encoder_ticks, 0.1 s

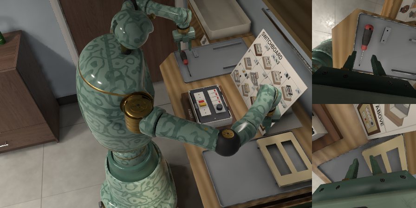R joints 96 40 -92 83 119 -102 -4, 573 -249 106, 0 0 -100, 98 -21 0, 34. L joints 76 78 -72 121 116 -106 -15, 409 369 110, 0 0 -100, 100 -2 0, 44. Torso joints 267. Base. Camera 85 -1005 1242, 6 67 -74, 97 -21 -11
3140,2508,1001,2989,3401,890,2005,34,2914,2932,1231,3419,3369,842,1874,44,267,0,0,2048

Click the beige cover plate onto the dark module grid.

3104,2498,1036,2853,3377,896,1820,34,2914,2932,1231,3419,3369,842,1873,44,267,0,0,2048
